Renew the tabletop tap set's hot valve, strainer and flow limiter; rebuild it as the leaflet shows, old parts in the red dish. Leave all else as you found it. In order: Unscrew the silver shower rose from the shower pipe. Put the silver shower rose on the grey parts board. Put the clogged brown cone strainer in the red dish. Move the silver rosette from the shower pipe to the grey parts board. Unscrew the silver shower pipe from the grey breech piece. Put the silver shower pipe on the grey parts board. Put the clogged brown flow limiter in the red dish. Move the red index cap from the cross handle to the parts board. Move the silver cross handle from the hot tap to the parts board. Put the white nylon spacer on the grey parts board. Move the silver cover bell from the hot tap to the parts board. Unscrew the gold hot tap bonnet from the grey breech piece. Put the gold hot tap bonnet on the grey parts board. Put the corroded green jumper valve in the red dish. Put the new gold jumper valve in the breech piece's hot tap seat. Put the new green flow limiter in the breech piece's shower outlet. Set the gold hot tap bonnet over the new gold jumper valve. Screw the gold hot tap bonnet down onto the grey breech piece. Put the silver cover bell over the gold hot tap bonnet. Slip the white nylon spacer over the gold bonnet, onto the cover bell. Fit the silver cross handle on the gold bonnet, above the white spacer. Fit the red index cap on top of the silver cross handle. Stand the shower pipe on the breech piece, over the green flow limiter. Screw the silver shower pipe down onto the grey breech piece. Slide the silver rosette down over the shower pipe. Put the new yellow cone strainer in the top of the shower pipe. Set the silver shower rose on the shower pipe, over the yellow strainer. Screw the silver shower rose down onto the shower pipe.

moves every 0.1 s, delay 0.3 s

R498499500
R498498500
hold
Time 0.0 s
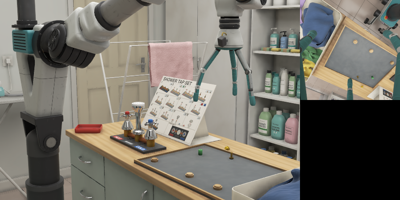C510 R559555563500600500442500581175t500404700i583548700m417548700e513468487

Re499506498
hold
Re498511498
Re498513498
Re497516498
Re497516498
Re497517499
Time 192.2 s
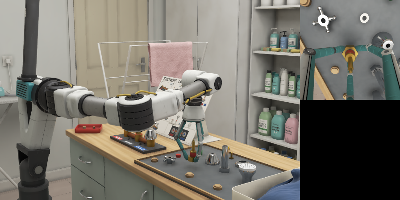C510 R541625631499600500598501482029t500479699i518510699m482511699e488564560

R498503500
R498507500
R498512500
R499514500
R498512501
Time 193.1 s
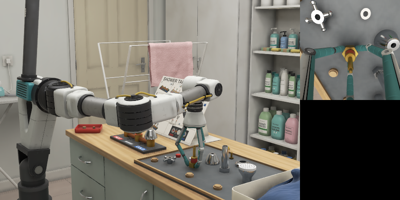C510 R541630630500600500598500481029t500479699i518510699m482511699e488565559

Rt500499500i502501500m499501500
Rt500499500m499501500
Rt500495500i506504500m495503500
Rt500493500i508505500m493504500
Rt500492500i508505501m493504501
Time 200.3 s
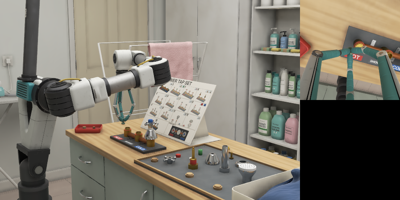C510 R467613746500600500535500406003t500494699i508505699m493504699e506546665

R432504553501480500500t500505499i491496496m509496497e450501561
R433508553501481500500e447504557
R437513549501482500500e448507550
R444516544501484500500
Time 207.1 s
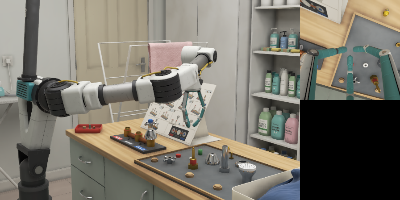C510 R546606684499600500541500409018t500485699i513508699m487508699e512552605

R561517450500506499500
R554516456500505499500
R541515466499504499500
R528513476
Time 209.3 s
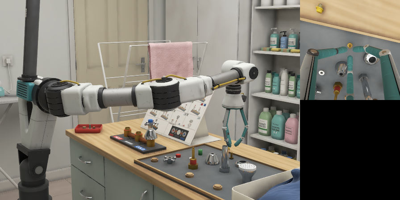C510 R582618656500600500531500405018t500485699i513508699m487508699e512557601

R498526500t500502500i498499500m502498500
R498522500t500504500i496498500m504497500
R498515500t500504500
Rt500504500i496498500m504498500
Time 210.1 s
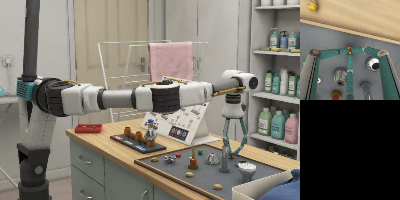C510 R582628656500600499531499405008t500490699i509505699m491505699e512560600

Rt500507497i491494496m509495496
Rt500506498i492496497m507496497
Rt500504499i494497498m505497498
Rt500504499
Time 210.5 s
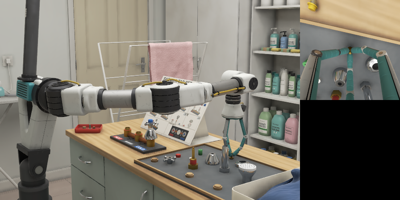C510 R582628656500600500531500405005t500491700i508505700m493504700e512560600

R499496501t500504498
R499493501m505497497
R498485501i493496497
R497478501m506496497
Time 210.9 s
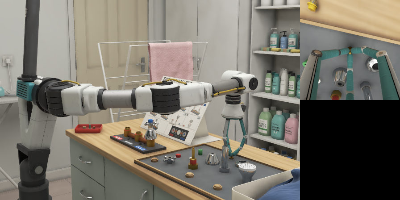C510 R582628656500600500531500405004t500492699i507504699m493504700e512560600

R493473504
R486470509t500505499
R473468519
R460468529
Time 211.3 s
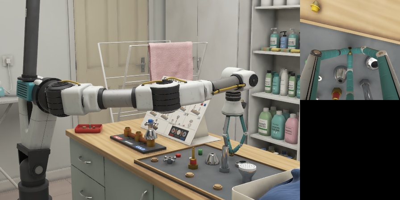C510 R581624656500600500531500405003t500492699i507504699m493504699e512559600

R447467540t500505498m507496497
R437468547
R432471551i493495497
R429475553t500506498i492495497m508496497e502489513
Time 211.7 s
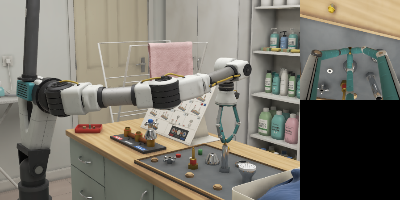C510 R574615662500600500531500405003t500492699i507504699m493504699e511556599

R429483553
R429490553
R428495553
R429498553
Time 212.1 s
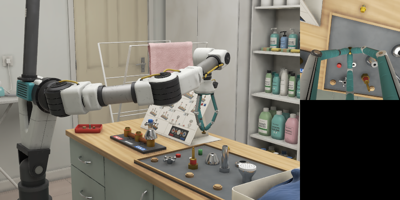C510 R554606678501600500531499405003t500492699i507504699m493504699e511553601

R428499553
R429499553e505496539
R428499553e503492543
R429499553
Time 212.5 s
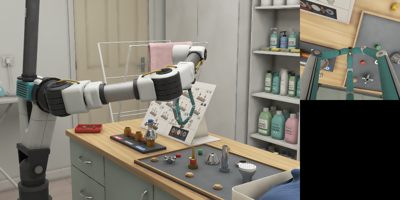C510 R532605695501600499531499405003t500492699i507504699m493504699e513551609

R429502553
R429506552
R429511553
R430513552
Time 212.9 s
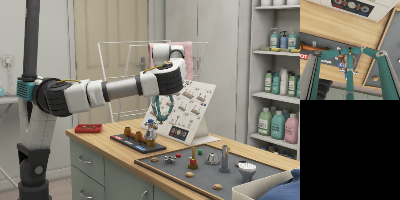C510 R511605712501600499531499405003t500492699i507504699m493504699e514548623

R433515549
R440515543
R454514533
R468512523e492502527
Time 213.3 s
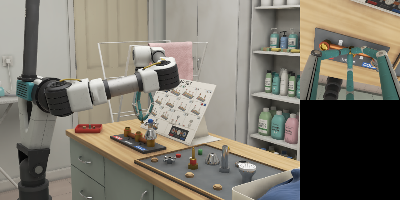C510 R489608728500600499531499405003t500492699i507504699m493504699e513547642

R481508513
hold
hold
R498499501501500500500
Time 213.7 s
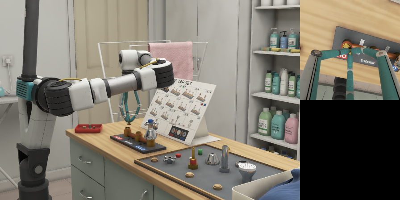C510 R475613739500600499531499405003t500492699i507504699m493504699e510548657

hold
hold
R498503500
R498508500
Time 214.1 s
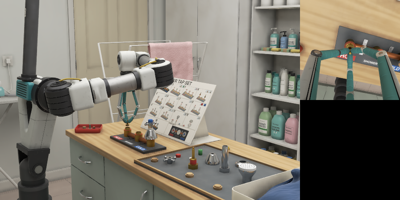C510 R474614740500600500531500405003t500492699i507504699m493504699e509548659

R498512500
R499513500
R499511500
R499509500
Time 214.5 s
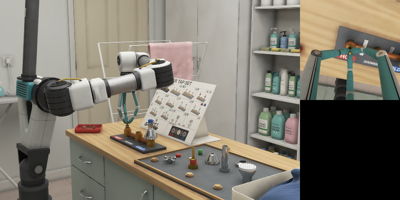C510 R474615740500600500531500405003t500492699i507504699m493504699e509548659

hold
hold
hold
Rt500504498i493497497m505497498
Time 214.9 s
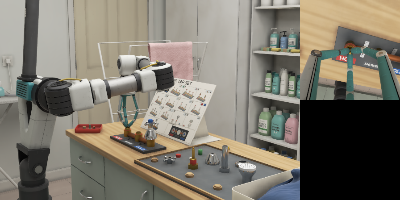C510 R474619740500600500531500405003t500492699i507504699m493504699e510551659

Rt500501499i498499499m502499499
Rt500499500i501500500m499500500
Rt500499500i501500500m499501500
Rt500498500i502501500m498501500
Rt500498500i502501500m498501500
Rt500496500i504502500m496502500
Rt500496500m496502500
hold
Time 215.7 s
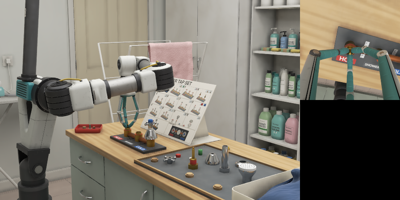C510 R474619740500600500531500405008t500490699i509505699m491505699e510551659

R498494500t500498501
R498488500i501501501
R499480501
R499475500t500497500i503502500m497502500
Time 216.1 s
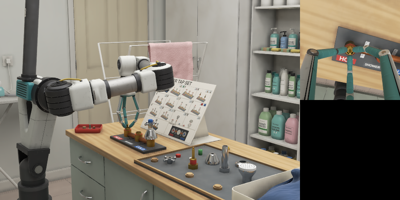C510 R474619740500600500531500405016t500486699i512507699m487507699e510551659

R504472496t500495500i504502500m495503501
R509470490i504502500
R522469480500501500500
R533469469
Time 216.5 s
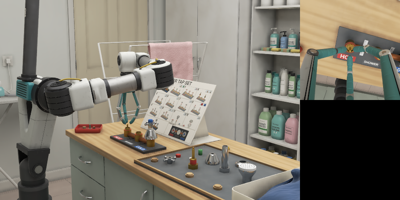C510 R474614740500600500531500405021t500483700i514509700m485508699e509549659

R546473458500502500500
R554476451500502500500
R558484446499502500500
R560491445499502500500e507505436
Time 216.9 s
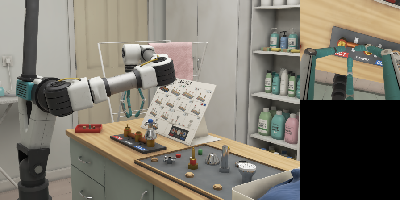C510 R479606735500600500530500405028t500480700i517510700m482510700e510545653

R561496444499502500500e504507438
R561499444499503499500e501508439
R561503444e499512442
R561509444500502499500e496513443
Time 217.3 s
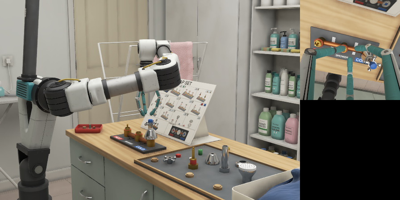C510 R500600717500600500528501404028t500480700i517510700m482510700e514545634

R561517445500502500500
R561522444500502500500
R561527444499503499500
R561528445
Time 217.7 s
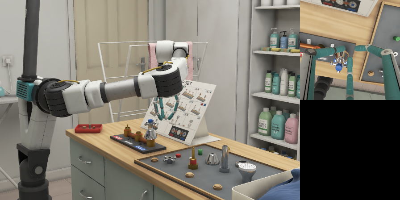C510 R519601699500600500526500403028t500480700i517510700m482510700e514548615

R557528449499502499500
R550526454500502499500
R538524464
R526519474
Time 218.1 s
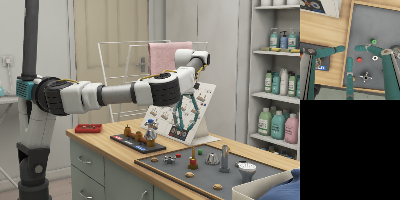C510 R539610682500600500523500403028t500480700i517510700m482510700e511554600

R514512486
R506506494
hold
hold
